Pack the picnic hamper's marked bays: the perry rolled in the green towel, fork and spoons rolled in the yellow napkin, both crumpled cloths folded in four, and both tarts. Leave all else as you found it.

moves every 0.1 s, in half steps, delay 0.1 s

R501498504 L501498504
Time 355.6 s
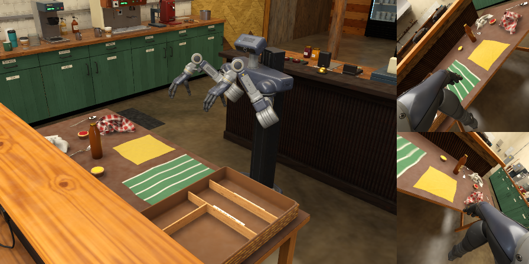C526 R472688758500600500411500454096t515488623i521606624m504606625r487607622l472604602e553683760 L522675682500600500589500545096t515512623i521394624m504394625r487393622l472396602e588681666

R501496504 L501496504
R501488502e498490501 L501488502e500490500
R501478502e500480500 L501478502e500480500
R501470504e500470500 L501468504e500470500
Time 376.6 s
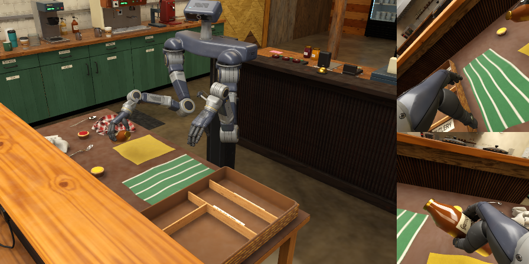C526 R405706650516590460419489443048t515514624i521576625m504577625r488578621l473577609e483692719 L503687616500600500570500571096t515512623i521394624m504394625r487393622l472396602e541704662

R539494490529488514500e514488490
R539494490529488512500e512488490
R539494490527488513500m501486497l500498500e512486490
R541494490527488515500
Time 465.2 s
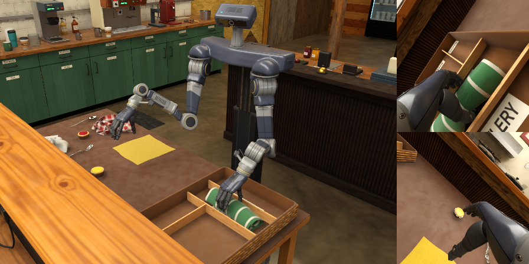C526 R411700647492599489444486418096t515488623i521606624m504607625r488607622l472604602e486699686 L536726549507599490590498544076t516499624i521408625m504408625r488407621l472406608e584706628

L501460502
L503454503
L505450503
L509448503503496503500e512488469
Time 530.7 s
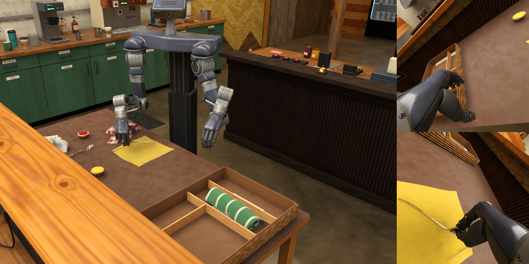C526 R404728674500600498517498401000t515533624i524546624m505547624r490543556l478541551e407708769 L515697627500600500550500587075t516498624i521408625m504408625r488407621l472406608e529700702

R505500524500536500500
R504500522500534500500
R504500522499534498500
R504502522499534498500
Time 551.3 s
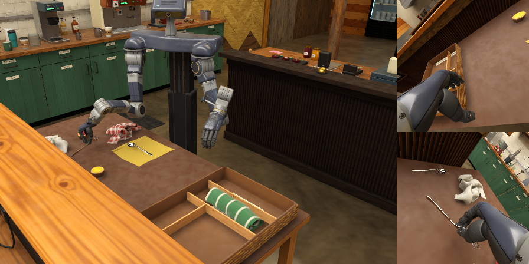C526 R352726675505600502402505519000t514540624i523552626m506554624r490543556l478542550e408703735 L515697627500600500550500587075t516498624i521408625m504408625r488407621l472406608e529700702

R541492511502472491500
R543492510501470489500
R545492511501468489500
R547494511501466489500
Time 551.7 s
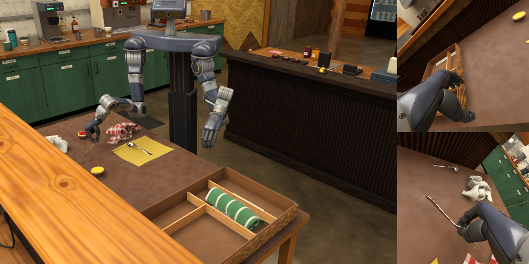C526 R363724677512599505401513493000t514540624i523552626m506554624r490543556l478542550e409706743 L515697627500600500550500587075t516498624i521408625m504408625r488407621l472406608e529700702

R549494510501466489500
R549494510501466489500
R550496512500466487500
R550498512500466487500
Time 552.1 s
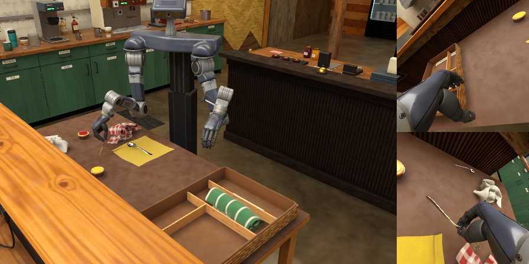C526 R373723679517598509406519471000t514540624i523552626m506554624r490543556l478542550e409707747 L515697627500600500550500587075t516498624i521408625m504408625r488407621l472406608e529700702

R549498510501466489500
R549500510501466489500
R549500510501466489500
R547502511501468489500
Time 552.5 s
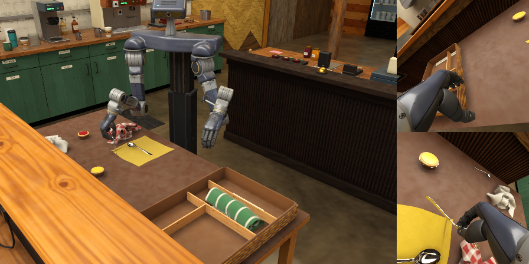C526 R385723682522596516419527448000t514540624i523552626m506554624r490543556l478542550e409708752 L515697627500600500550500587075t516498624i521408625m504408625r488407621l472406608e529700702

R545502511501470489500
R545502511501470489500
R543504510501470489500
R540504509502472491500
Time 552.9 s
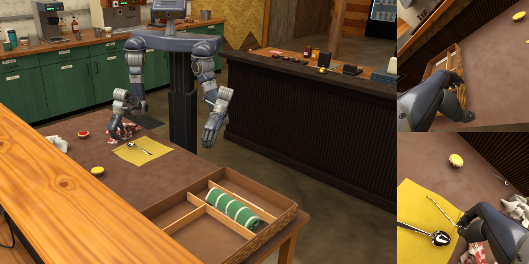C526 R396723684525594522437534430000t514540624i523552626m506554624r490543556l478542550e409708756 L515697627500600500550500587075t516498624i521408625m504408625r488407621l472406608e529700702

R538504507500474492500
R536504508500476492500
R531502507500478492500
R527502506500480494500
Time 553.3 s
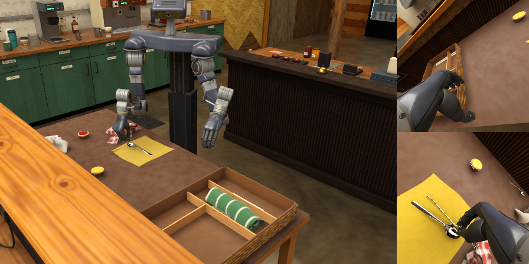C526 R405724686526592529457538418000t514540624i523553626m506554624r490543556l478542550e408708758 L515697627500600500550500587075t516498624i521408625m504408625r488407621l472406608e529700702

R525502507500484494500
R521502506501486496500
R516502506501490496500
R509500503501492496500
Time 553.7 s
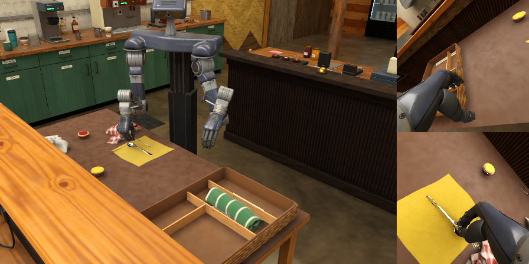C526 R410725687526591532468539414000t514540624i523553626m506554624r490543556l478542550e408709759 L515697627500600500550500587075t516498624i521408625m504408625r488407621l472406608e529700702

R505504503
R501520504
R501534504
R499528502
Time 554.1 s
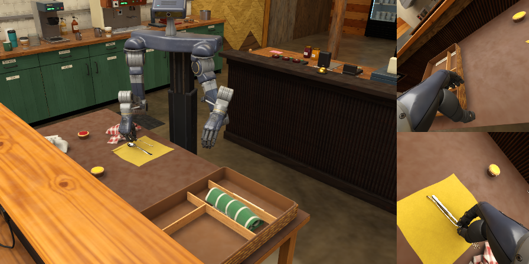C526 R412727687526590534472540413000t514540624i523553626m506554624r490543556l478542550e408709760 L515697627500600500550500587075t516498624i521408625m504408625r488407621l472406608e529700702

R499518502
R498512501
R500510500
R499506502
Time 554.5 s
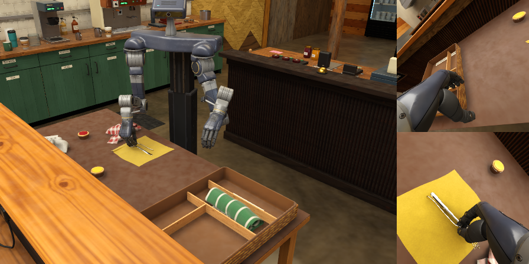C526 R412732687526590534472540413000t514540624i523553626m506554624r490543556l478542550e408709763 L515697627500600500550500587075t516498624i521408625m504408625r488407621l472406608e529700702

hold
R499500502
hold
hold
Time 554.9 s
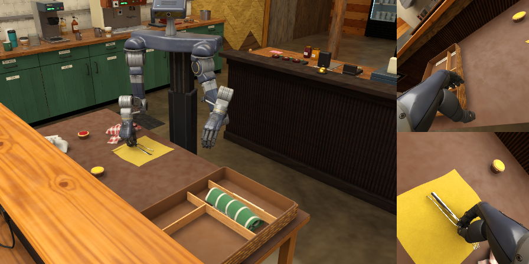C526 R412733687526591534472540413000t514540624i523552626m506554624r490543556l478542550e408709763 L515697627500600500550500587075t516498624i521408625m504408625r488407621l472406608e529700702

hold
R499498496
R500498492
R501498489
R501498489
R500498494
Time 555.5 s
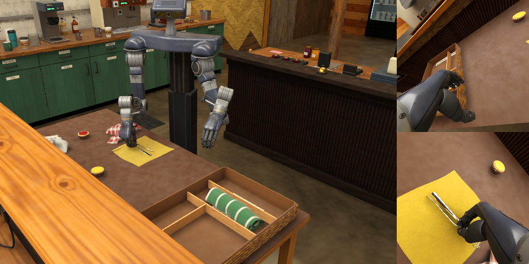C526 R412733685526591534472540413000t514540624i523552626m506554624r490543556l478542550e408709761 L515697627500600500550500587075t516498624i521408625m504408625r488407621l472406608e529700702

Rt504522491m499491496
hold
hold
hold
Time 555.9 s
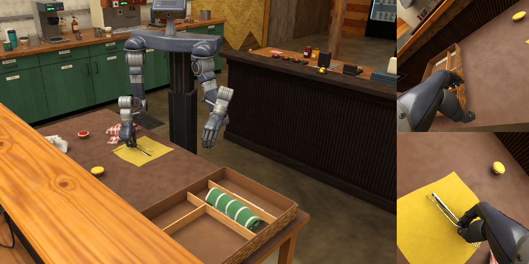C526 R412733684526590534472540413000t514540624i523552626m505554625r490543556l478542550e408709760 L515697627500600500550500587075t516498624i521408625m504408625r488407621l472406608e529700702

Rt502511496i499493497m500495497
R501498504t500500499i500499500m501500500
Rt500499500i500501500m500502500
R499496504t500498500i500503500m500503500
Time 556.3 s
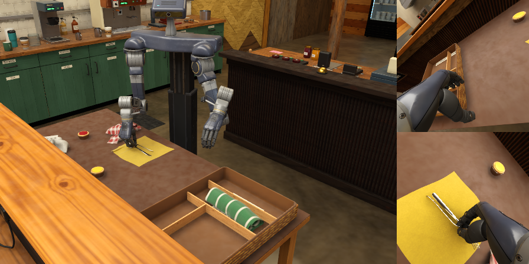C526 R413733684526591533472540413001t514538624i523553626m506555625r490543556l478542550e408709760 L515697627500600500550500587075t516498624i521408625m504408625r488407621l472406608e529700702

R499496502t500497500i500504500m499504500
Rt501493500i500510499m500507500r500499502l500499501
R501498502t501485500i500517499m500517500r500497503l501498505
Rt501486500i501517499m501519500r500498506l500499504
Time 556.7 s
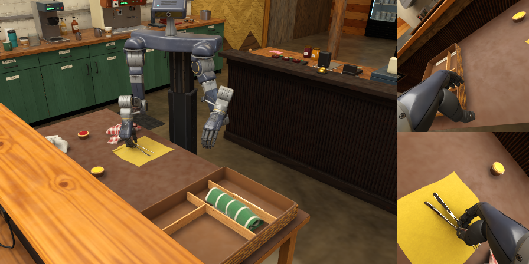C526 R413732684526591533472540413012t514533624i523559625m505561625r490542557l478541551e408709760 L515697627500600500550500587075t516498624i521408625m504408625r488407621l472406608e529700702

R499498502i501517500m501517500l501498504
R499498502i501514501m501510500r500500503l501499504
R499490502i501512501r500500502l501499504
R499484502m501502500r500500502l500500503
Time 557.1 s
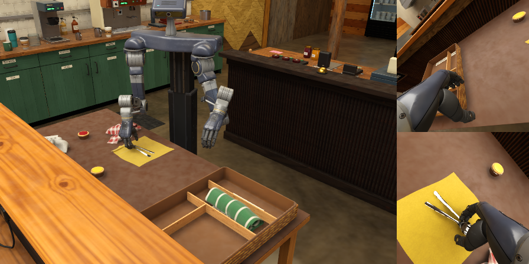C526 R412730684526591533472540413043t515521624i524578625m506580625r490540563l479539558e408709759 L515697627500600500550500587075t516498624i521408625m504408625r488407621l472406608e529700702

R499478502i500499501m500495501r500500502
R497474503499500502500i500493501m500493501r500500502
R488474502492508509500i500493500m499493500
R479474498484518517500
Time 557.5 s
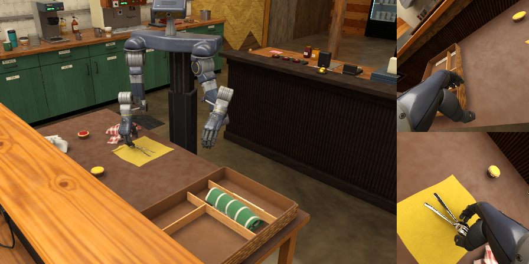C526 R412726684525591532470539413039t515521624i524576626m507575626r490540565l479539559e408708758 L515697627500600500550500587075t516498624i521408625m504408625r488407621l472406608e529700702

R474474497481522520500i500498500r500500501
R474472497481522520500
R474472497481522520500
R475474499482522522500
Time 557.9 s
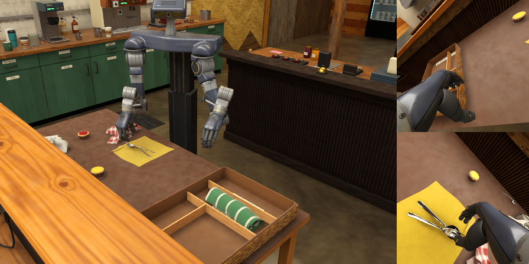C526 R405719682513598513449518416037t515521624i524573625m506573625r490540566l479539559e408709762 L515697627500600500550500587075t516498624i521408625m504408625r488407621l472406608e529700702

R474476497482522522500
R479476498481520520500
R485486500489512512500
hold
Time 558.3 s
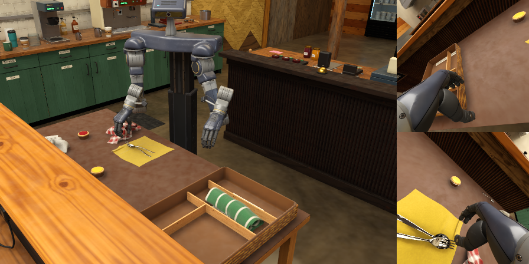C526 R400715681500600500437501423037t515521624i524573625m506573625r490540566l479539559e407709765 L515697627500600500550500587075t516498624i521408625m504408625r488407621l472406608e529700702

hold
hold
R457498490498502501500t500495500i500505500m500505500
R416496477
R401496471498502501500
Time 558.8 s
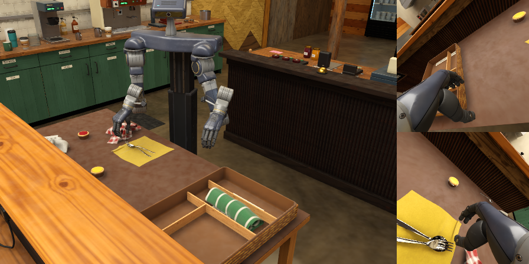C526 R396715680500600500436499423039t515520624i524574625m506574625r490540566l479539559e407709764 L515697627500600500550500587075t516498624i521408625m504408625r488407621l472406608e529700702

R401496471498504501500
R402496473499504502500
R405496475499504502500e505492446
R405496475e501490441
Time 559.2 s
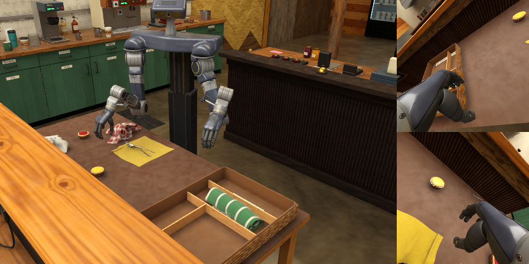C526 R372714672499600499434499425046t515516624i524577625m506578625r490540566l479539559e409708752 L515697627500600500550500587075t516498624i521408625m504408625r488407621l472406608e529700702

R406496472499504502500e492488440
R404498473497504503500e483484438
R404496473496504501500
R402496473499504502500
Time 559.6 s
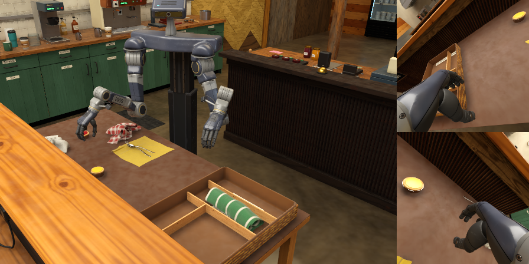C526 R350714665498600498432497427046t515516624i524577625m506578625r490540566l479539559e405704738 L515697627500600500550500587075t516498624i521408625m504408625r488407621l472406608e529700702

R404496473499504502500
R404496473
R406496472497504503500
R410500471497504503500
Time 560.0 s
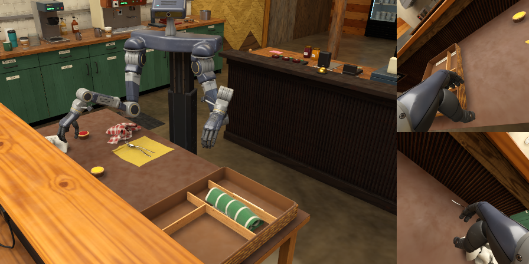C526 R331713659498600498430497428046t515516624i524577625m506578625r490540566l479539559e399699727 L515697627500600500550500587075t516498624i521408625m504408625r488407621l472406608e529700702

R414506472
R425512473499502502500
R433520472
R439528470
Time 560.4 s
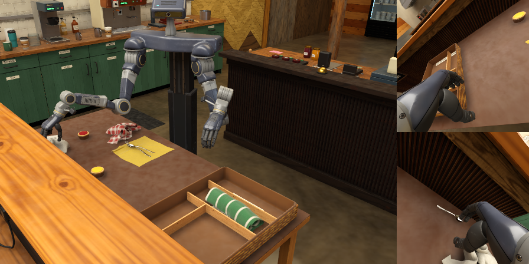C526 R312714653497600497429496430046t515516624i524577625m506578625r490540566l479539559e388691719 L515697627500600500550500587075t516498624i521408625m504408625r488407621l472406608e529700702

R445532471
R448532472
R450530473
R470518484
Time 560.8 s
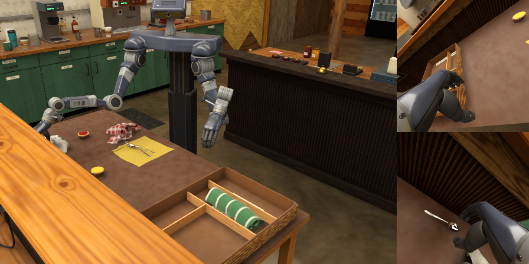C526 R299721646497600497429495430046t515516624i524577625m506578625r490540566l479539559e378683714 L515697627500600500550500587075t516498624i521408625m504408625r488407621l472406608e529700702

R493506496
hold
hold
hold
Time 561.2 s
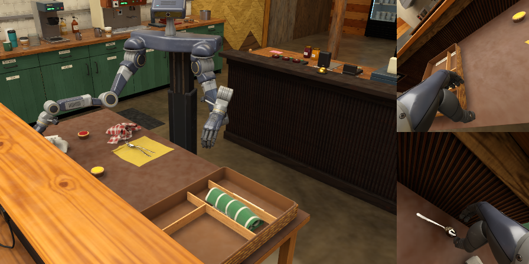C526 R294724644496600496429495430046t515516624i524577625m506578625r490540566l479539559e374680714 L515697627500600500550500587075t516498624i521408625m504408625r488407621l472406608e529700702

hold
R502516499501498498500t500504500i500498500m500499500
R502530499503496497500t501509499i499496499m500497499r500500498l500500499
R500534500501494498500t500503500i500498500m500499500r499500500l501500500
